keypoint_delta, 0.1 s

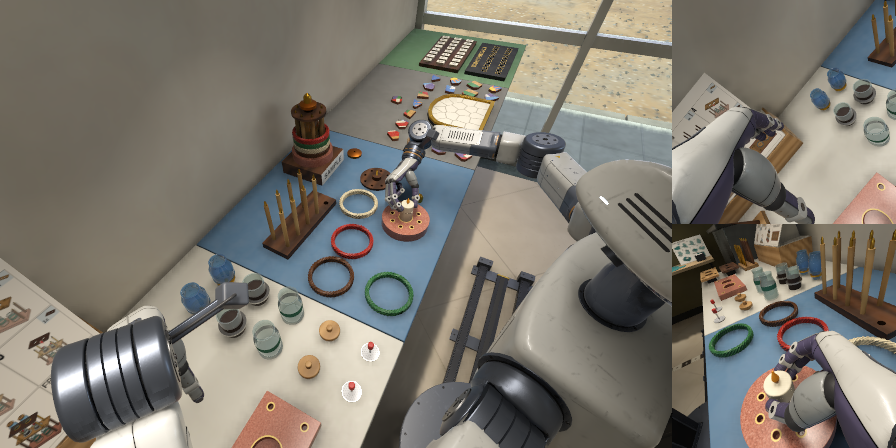R 184 716 718, 22 65 -73, -95 -2 -30, 30, tips 16 24 124, 23 68 125, 6 68 125, -10 43 56, -22 42 51. L -230 462 180, 0 100 0, 68 0 -73, 96, tips 15 12 123, 21 -106 124, 4 -106 125, -13 -107 122, -28 -104 102. Base. Camera 792, -2 74 67, 100 3 0

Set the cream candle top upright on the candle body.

R500500500486500496514500504t500507499i500497500m500496499r500499500l500500500 L500500500 B500500500
